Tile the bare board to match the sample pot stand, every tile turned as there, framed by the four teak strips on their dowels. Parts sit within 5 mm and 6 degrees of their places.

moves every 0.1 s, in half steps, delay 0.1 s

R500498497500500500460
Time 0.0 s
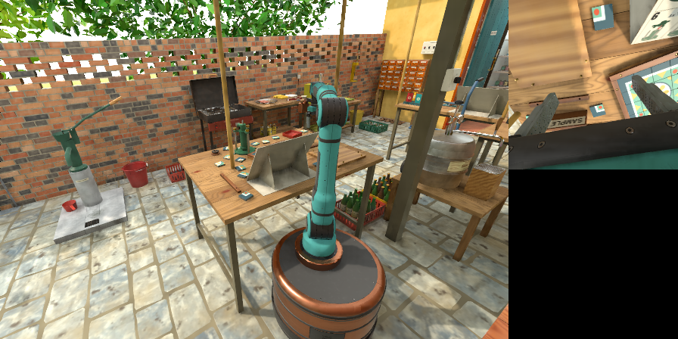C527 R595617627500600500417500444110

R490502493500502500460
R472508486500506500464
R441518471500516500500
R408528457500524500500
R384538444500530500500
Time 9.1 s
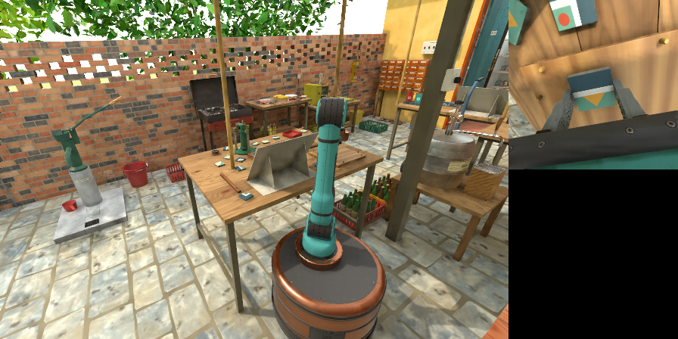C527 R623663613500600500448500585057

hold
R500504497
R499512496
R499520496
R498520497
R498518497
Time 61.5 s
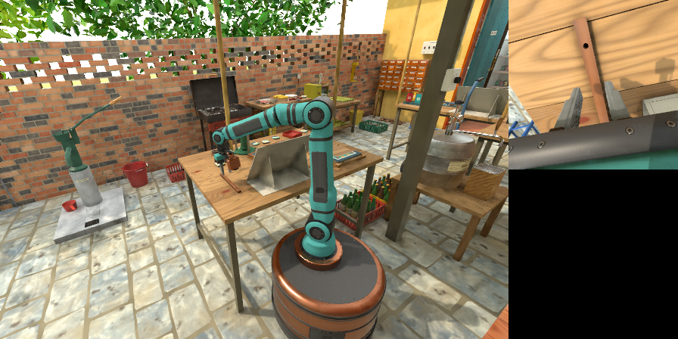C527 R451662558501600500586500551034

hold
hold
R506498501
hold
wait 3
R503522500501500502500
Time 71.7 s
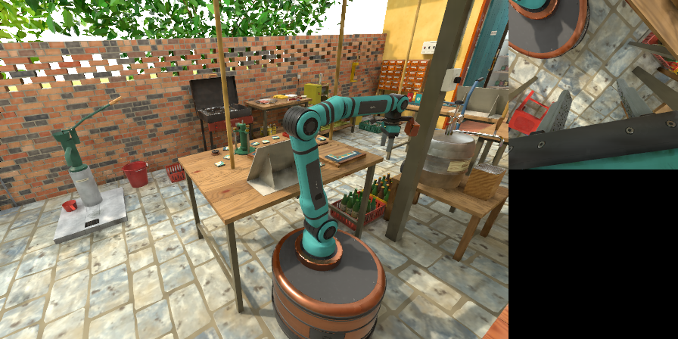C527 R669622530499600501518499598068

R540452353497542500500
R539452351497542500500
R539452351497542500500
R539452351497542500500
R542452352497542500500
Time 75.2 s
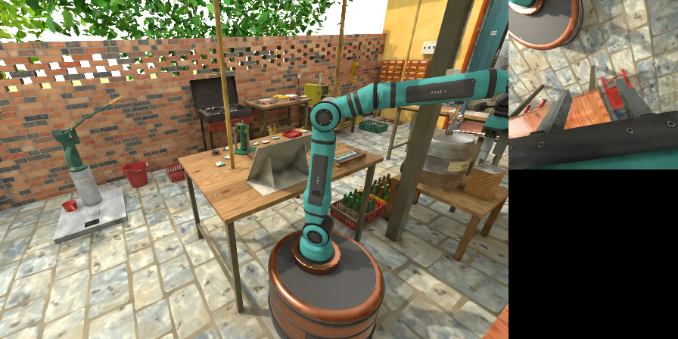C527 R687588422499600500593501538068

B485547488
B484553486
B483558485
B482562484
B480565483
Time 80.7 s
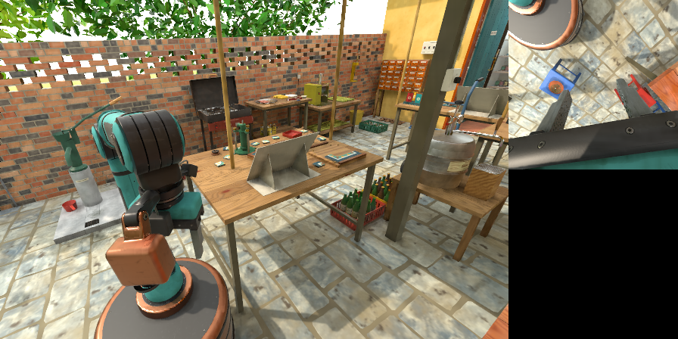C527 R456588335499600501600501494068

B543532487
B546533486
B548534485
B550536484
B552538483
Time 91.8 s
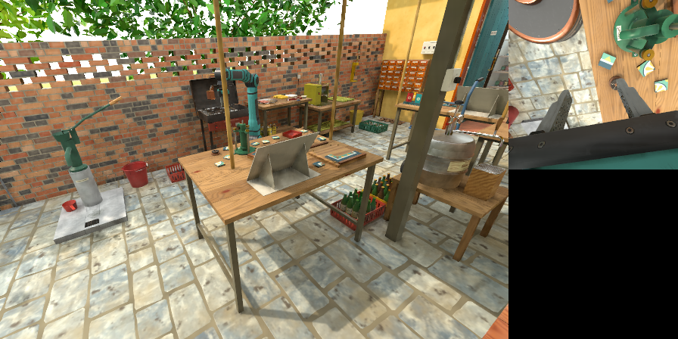C527 R438600703500600501562501422068

R475646466498432501500
R479650468497432500500
R483650470497432500500
R491652474497436500500
R499652476498440501500
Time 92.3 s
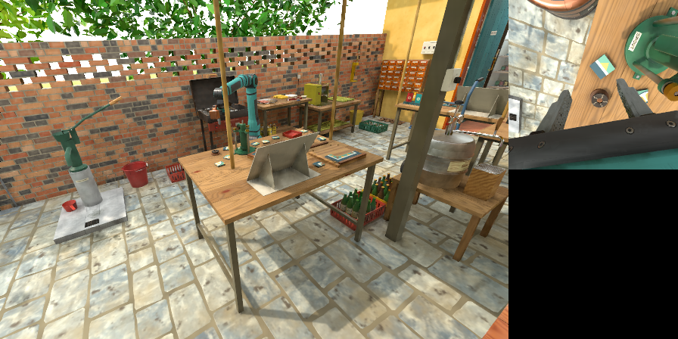C527 R434634696500600501593500463068

R508646481498448501500
R515636484500454500500
R514606489499466498500
R511572492499476498500
R505536496
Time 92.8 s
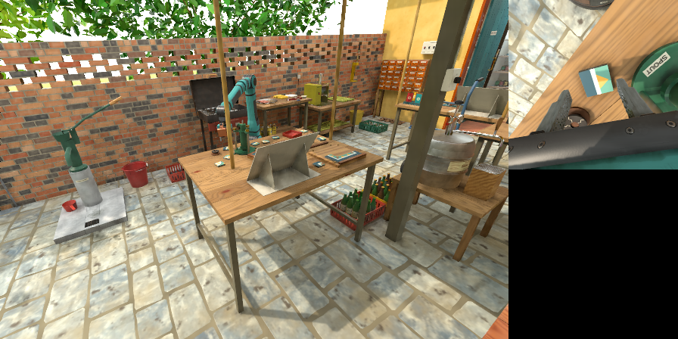C527 R436661692500600501600500494068

hold
R501500502
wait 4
R500496503
R501496504
hold
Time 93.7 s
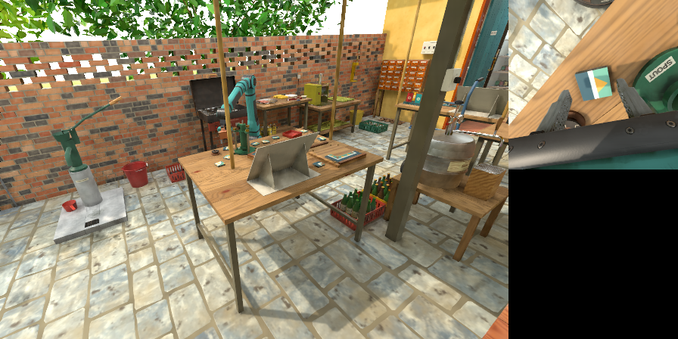C527 R437663691500600500600500496068

hold
hold
R498522501498500501500
R498546501
R500558500
R501550502
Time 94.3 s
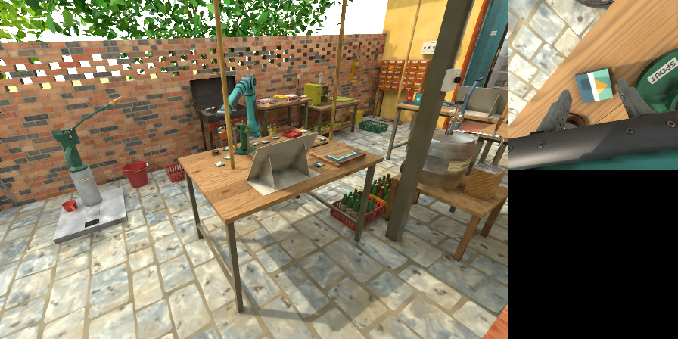C527 R437666691500600500600500496068

R501534502
R500522503
hold
hold
hold
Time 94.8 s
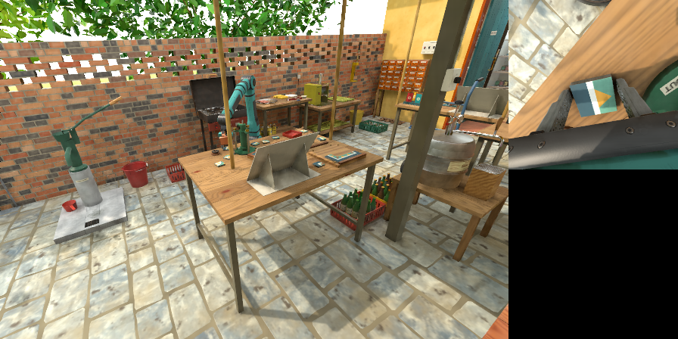C527 R437674691500600500600500496068

R500498503500500500480
hold
hold
hold
hold
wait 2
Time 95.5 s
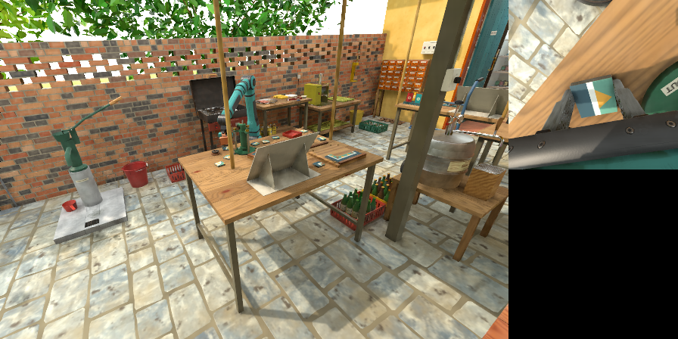C527 R437675691500600500600500496057

hold
R501476502
R500450503
R493410510498496501500
R484380519500490500500
R482354526500486500500
R484344529500484500500
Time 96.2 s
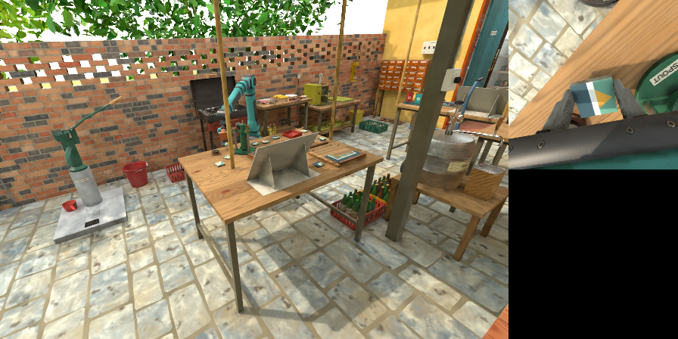C527 R435659693500600500600500500057

R497342530500484500500
R512342529500486500500
R535348526500486500500
R558356521500486500500
R589378516500486500500
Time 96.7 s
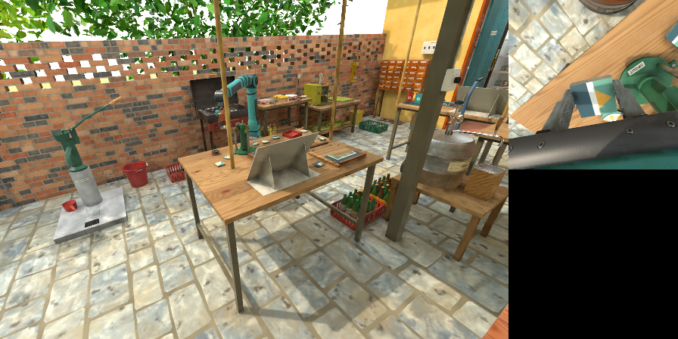C527 R437625699500600499599501511057

R616404508502488499500
R638440497502490499500
R650470488502492499500
R656498478499492498500
R658516472499492498500
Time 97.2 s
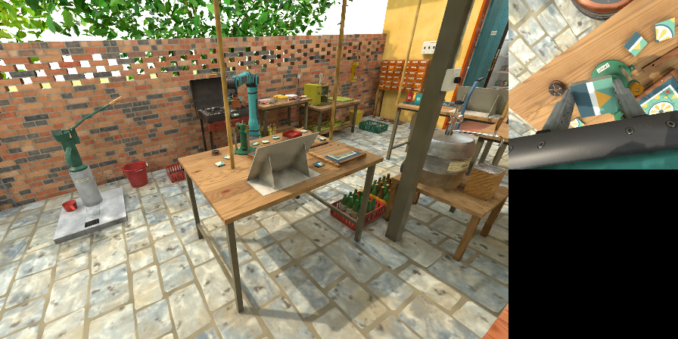C527 R464609699499600500598501519057

R654530462499490498500
R649540456500488497500
R643550448500486497500
R639558442500484497500
R637562436499484498500
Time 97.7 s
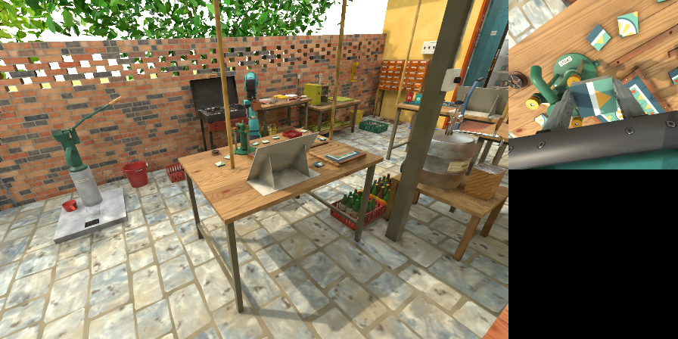C527 R494615692499600500596501527057

R633564431499484498500
R631564428499484498500
R628564427500486497500
R628564424499486498500
R629562426499488498500
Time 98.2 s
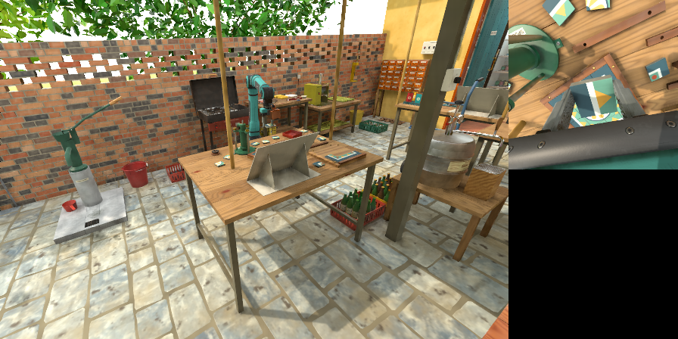C527 R523629677499600500592501538057

R632560426499490498500
R634556425499492498500
R635554427499492498500
R635552427499494498500
R636552428499494498500
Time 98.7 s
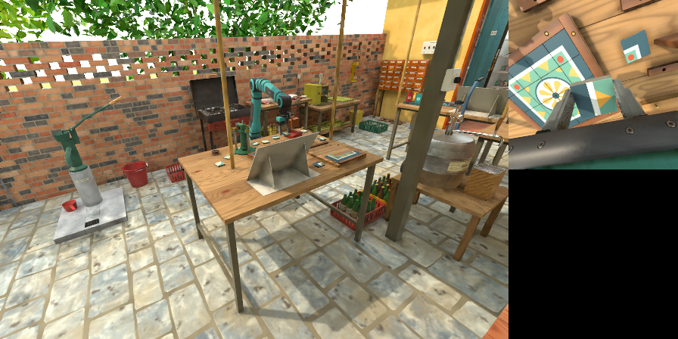C527 R555642660499600500589501546057

R636550428499496498500
R639548429499496498500
R639548429499496498500
R639548429
R636548428500496497500
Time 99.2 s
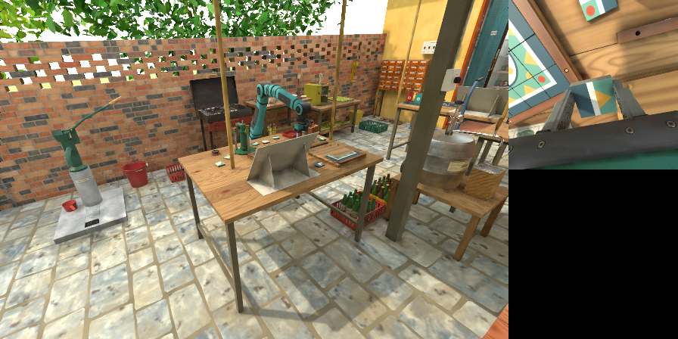C527 R585653644499600499587501549057

R632546429
R623544434499496498500
R595536447
R565524464
R533512480
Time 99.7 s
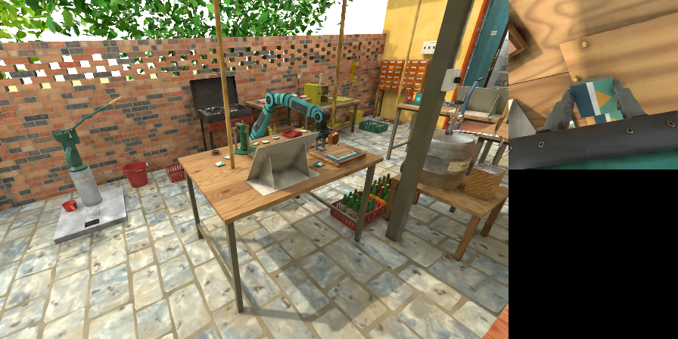C527 R611662631499600500586501551057

hold
hold
R500498500
hold
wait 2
R497496500
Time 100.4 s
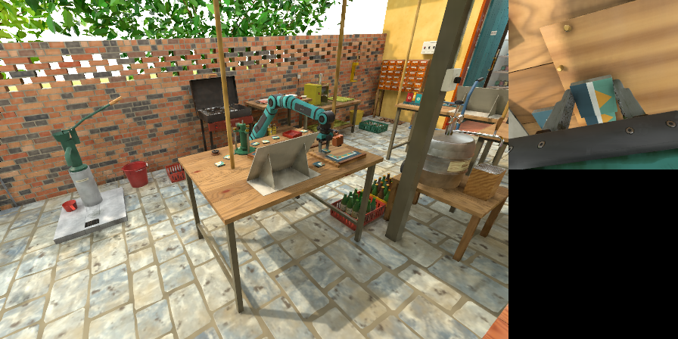C527 R614663629500600499586500551057

hold
hold
R497498500
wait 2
R497506500
R496514501503500500500
R496520501
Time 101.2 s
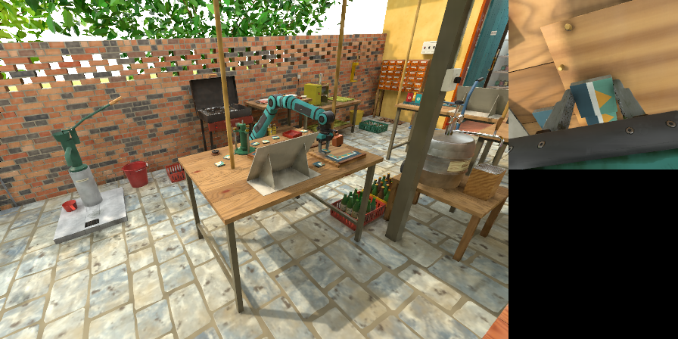C527 R614664628500600499586500551057

R497522500
R499518498
R499514498
hold
hold
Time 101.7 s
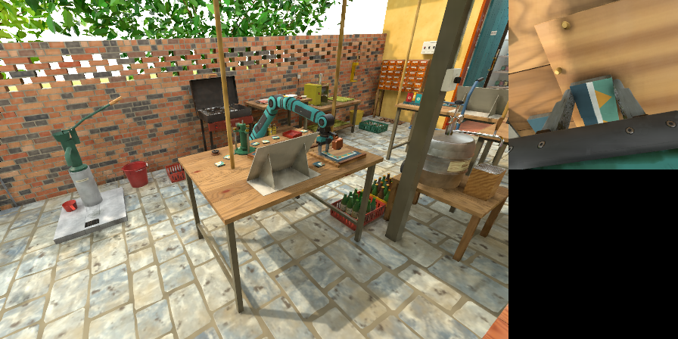C527 R614669628500600500586500551057

R498498501
hold
hold
R498498501500500500511
hold
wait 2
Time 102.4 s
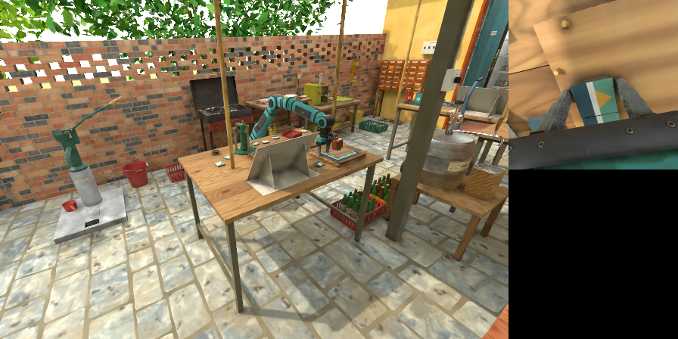C527 R614669628500600500586500551068

R498486501
R498468501
R487454502500506500500
R462450503500520500500
R426450505499538498500
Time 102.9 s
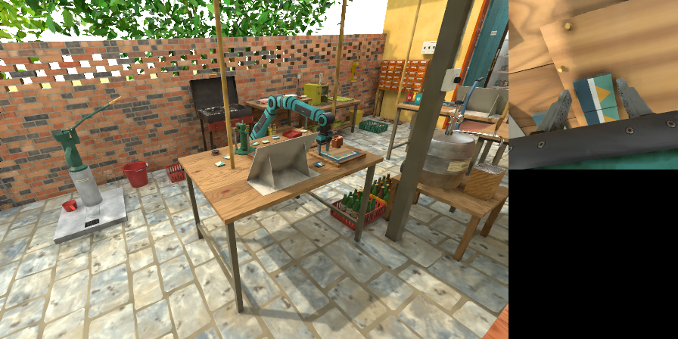C527 R612663628500600500588500548068

R390448510500556500500
R364446514500570500500
R353442517500576500500
R348442521500578500500
R348442524500578500500
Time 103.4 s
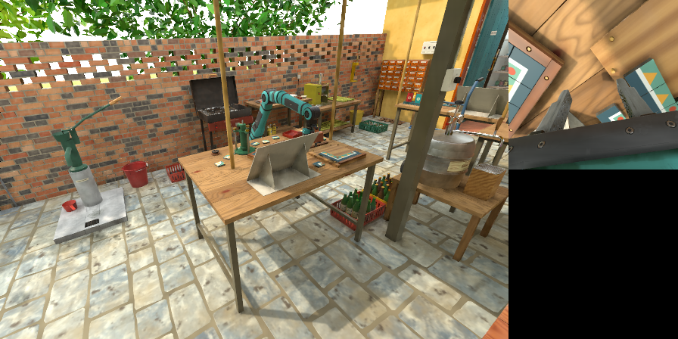C527 R584652631501600500600499499068

R349442525500578503500
R349444525500578503500
R348444526500578503500
R348446526500578500500
R347444529500578500500
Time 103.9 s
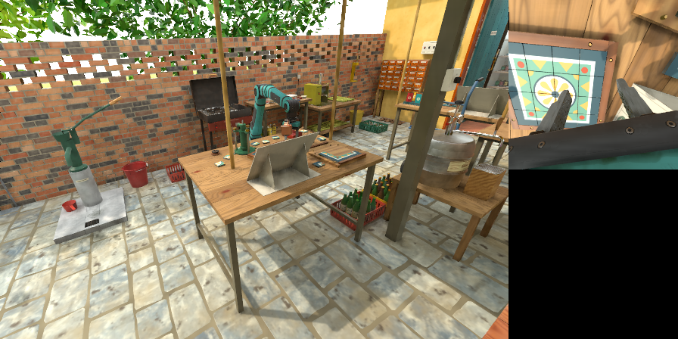C527 R551640635501600500582499443068

R349446528501578502500
R349446528501578502500
R348448526501580502500
R345450526500582503500
R344450524500582503500
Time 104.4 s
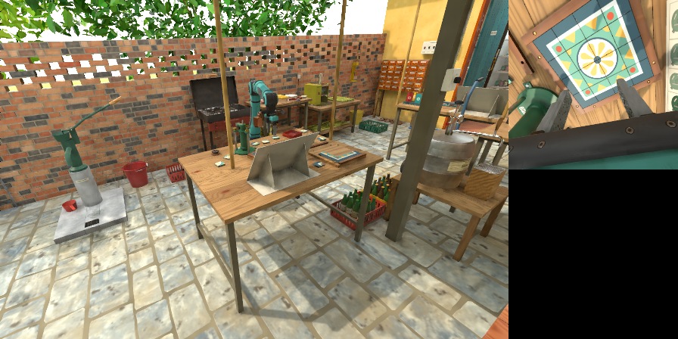C527 R518629641501600500535500406068

R344454522501584502500
R344458519501586502500
R342466513501590502500
R339474505501590502500
R338490496501590502500
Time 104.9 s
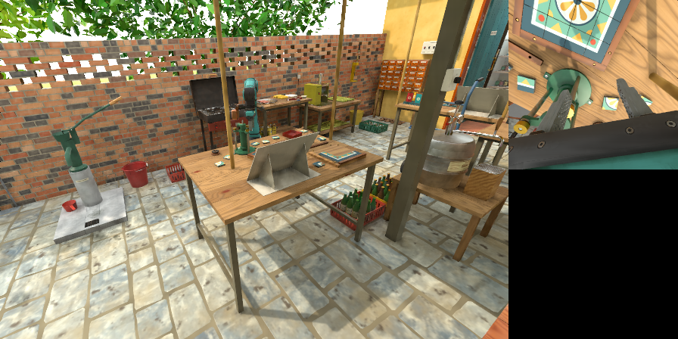C527 R483621644501600500469500405068

R339506488501584502500
R341522481501578502500
R345536473501568502500
R356556465501556502500
R373578453500542503500
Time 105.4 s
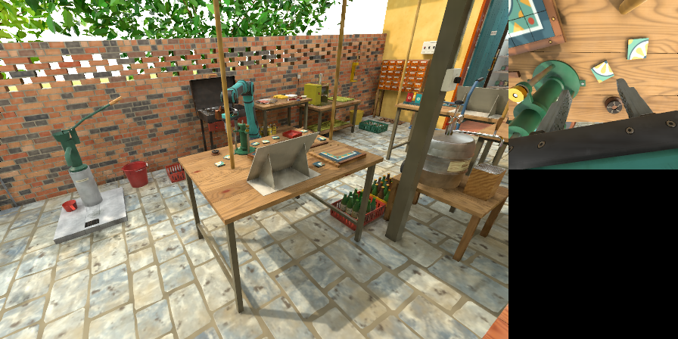C527 R449626638501600500423501437068

R397598442500528503500
R420616433
R446624428501502502500
R465626426501494502500
R482608436498490501500
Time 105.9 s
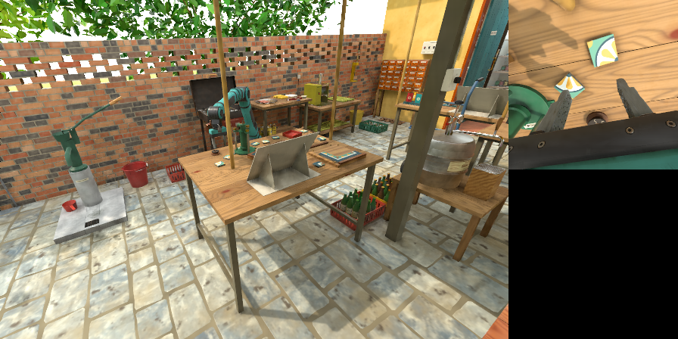C527 R433651623500600501416501446068

R493582453498490501500
R500548473498492501500
R500520487
R500504497
hold
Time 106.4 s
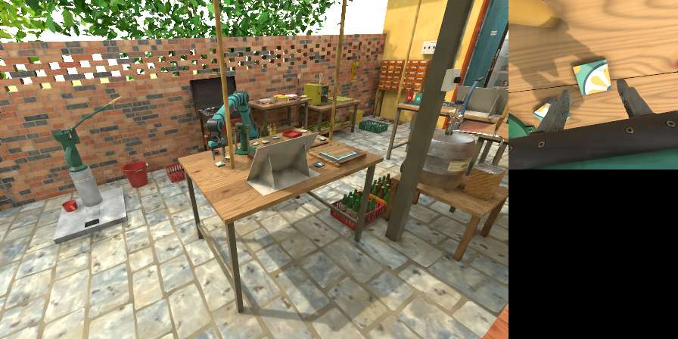C527 R432663617500600501419500441068

hold
hold
hold
R502496503
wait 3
R501520502
R503544500499502498500
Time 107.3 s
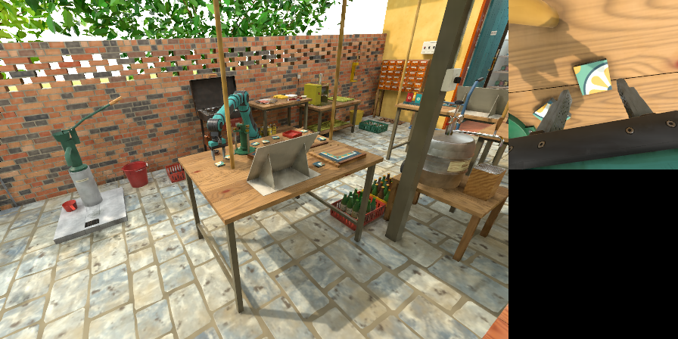C527 R432663617500600501419500441068

R503558500
R501550502
R500534503
R500520503
hold
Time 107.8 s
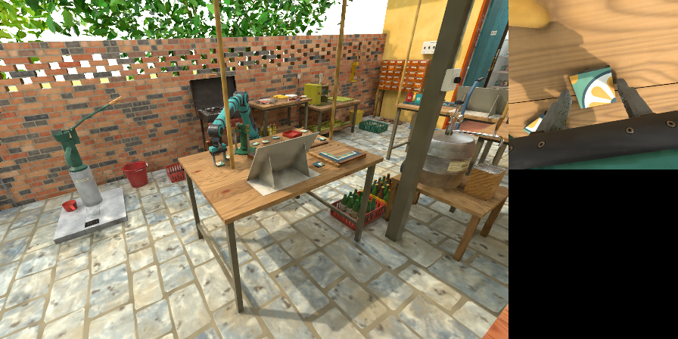C527 R432673616500600500418501442068

R501502502
hold
R501498502498500501480
hold
R500496503
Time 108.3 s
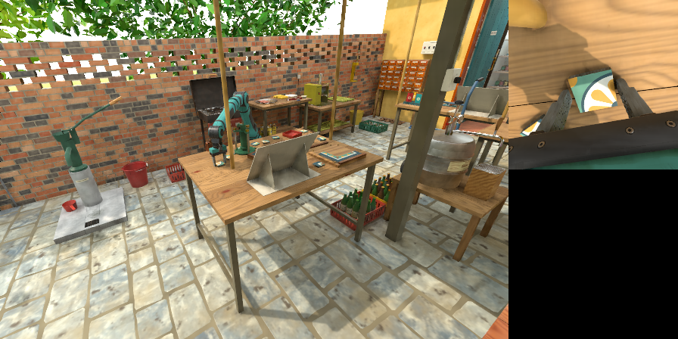C527 R432675616500600500418500442058

hold
hold
hold
R501476502
R499452506500498500500
R492420526500490500500
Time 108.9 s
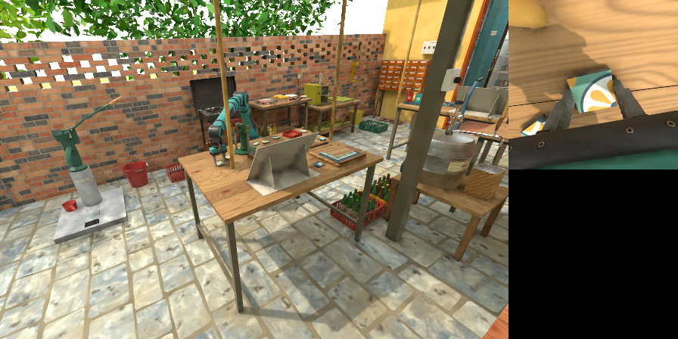C527 R432672616500600500419500442057

R487402550500480500500
R497388567500466500500
R518386571500452500500
R553394565500434500500
R586406558500420500500
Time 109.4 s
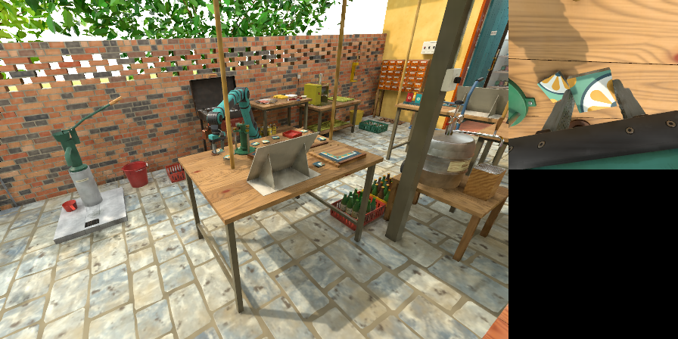C527 R434650629500600500438500421057

R615424544500410500500
R635440534502404499500
R647460520502404499500
R652472514502404499500
R656482508499406498500
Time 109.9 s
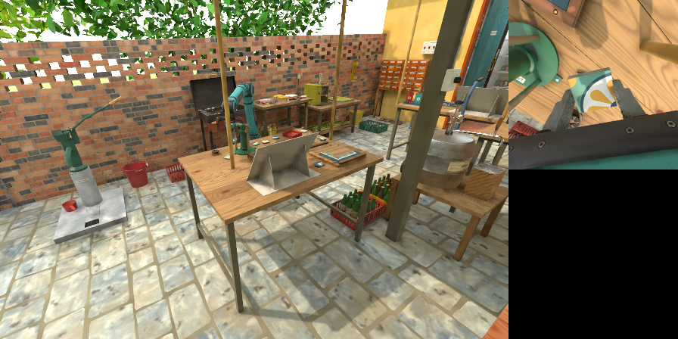C527 R462638636500600501505501400057

R656490506499408498500
R658496502499408498500
R656504498499408498500
R658508497499408498500
R656514498500408497500
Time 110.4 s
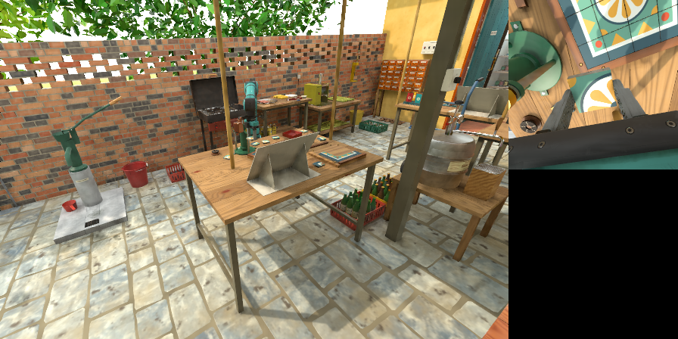C527 R497638636499600500569501428057

R656518498500408497500
R656522498500406497500
R656526498499406498500
R656530498499406498500
R655532497499406498500
